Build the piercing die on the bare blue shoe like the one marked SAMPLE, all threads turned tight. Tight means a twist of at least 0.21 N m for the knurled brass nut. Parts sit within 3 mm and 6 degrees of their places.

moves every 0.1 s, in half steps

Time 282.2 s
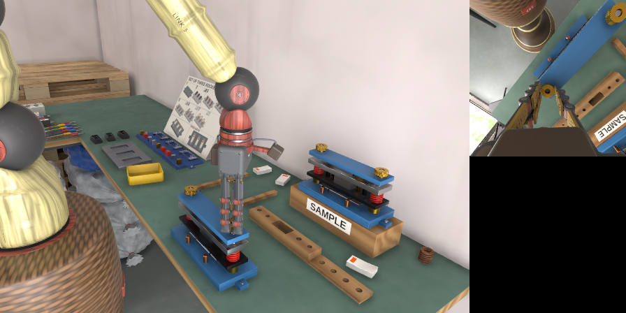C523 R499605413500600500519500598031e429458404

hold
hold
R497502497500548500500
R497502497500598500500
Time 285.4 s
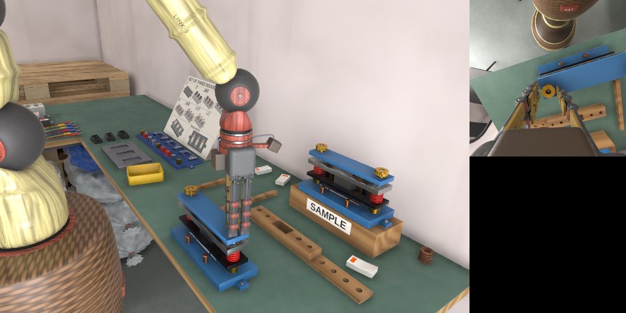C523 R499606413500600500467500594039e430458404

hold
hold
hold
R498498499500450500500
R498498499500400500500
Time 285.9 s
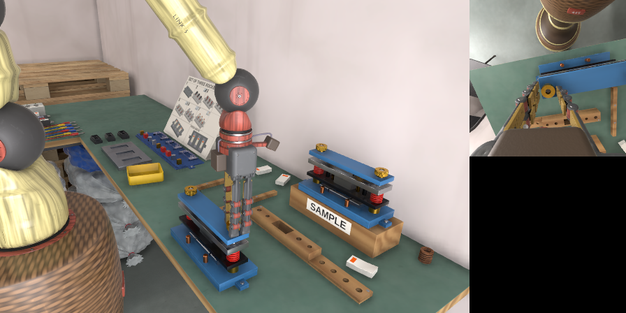C523 R499606413500600500447500585039e429458404

R498498499500374500500
R498496499500372500500
R498496499500372500500
R498496499500372500500
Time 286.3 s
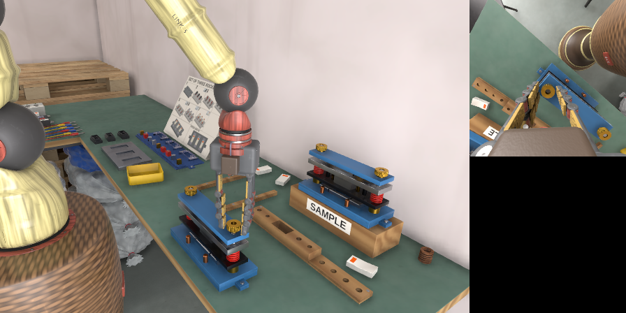C523 R499606413500600500401500512039e429458404

R498498499500372500500
R498498499500372500500
R498498499500372500500
R498498499500372500500
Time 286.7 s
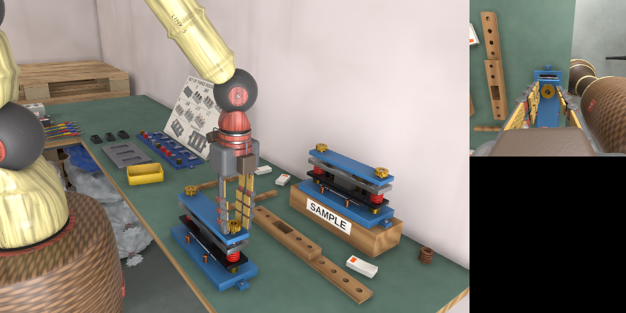C523 R499606413500600500428500430039e429458404

R499496498500372500500
R499496498500372500500
R499498498500372500500
R498498499498372501500
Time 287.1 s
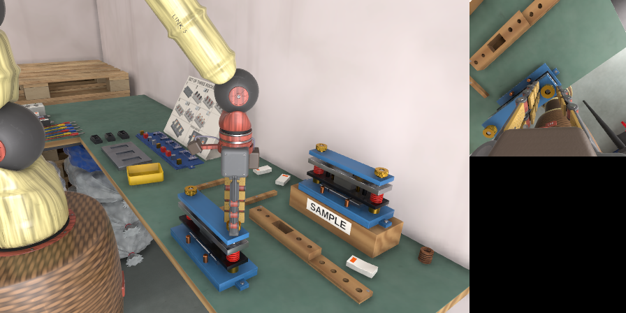C523 R499606413500600501509501400039e429458404

R498498499498372501500
R498496499500370500500
R498498499500372500500
R499496498500372500500
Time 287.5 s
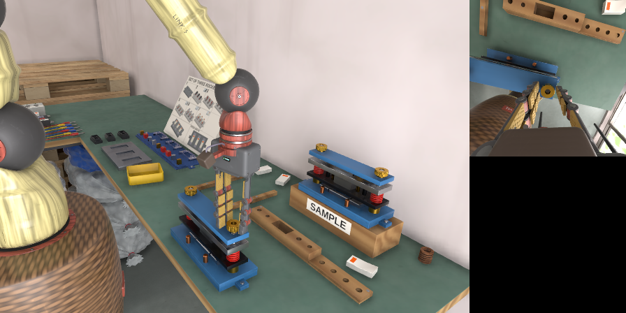C523 R499606413499600500584500445039e430458404

R499498498500372500500
R499496498500372500500
R498498499500372500500
R498496499500372500500
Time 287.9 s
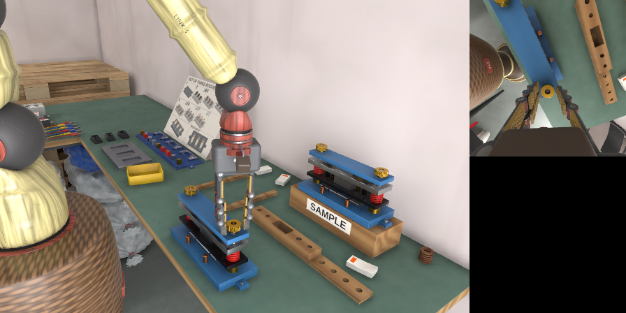C523 R499606413499600500595501531039e430458404

R498498499500372500500
R498496499500372500480
R498498499500372500500
R498496499500380500500
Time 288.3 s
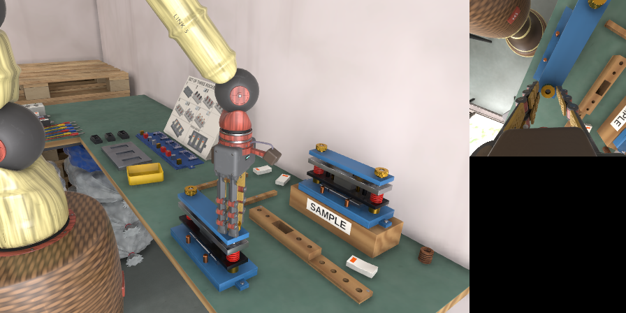C523 R499606413500600499535501594039e430458404

R498498499500420500500
hold
hold
hold
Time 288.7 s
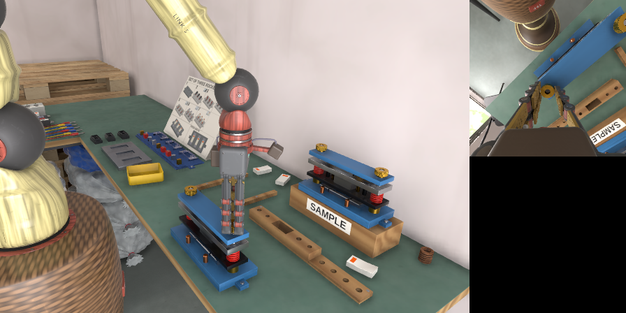C523 R499606413500600499511501599030e429458404

hold
hold
R497498497500550500500
R497498497502600499500
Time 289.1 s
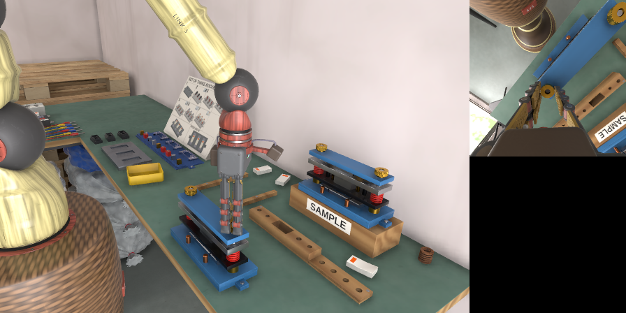C523 R499606413500600499532501595030e429458404

R497498497502626499500
R497498497502628499500
R497498497500630500500
R498498499500630500500
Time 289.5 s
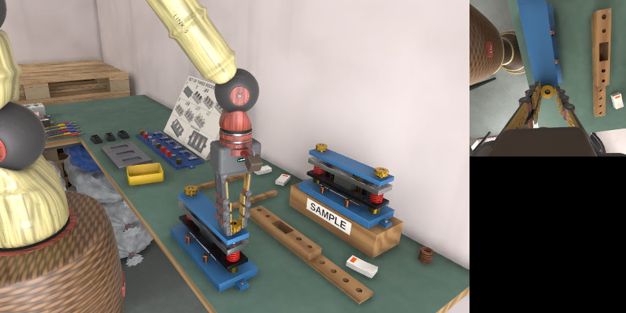C523 R499606413500600500594500535030e429458404

R498498499502630499500
R498498499502630499500
R498498499502630499500
R498498499500628500500
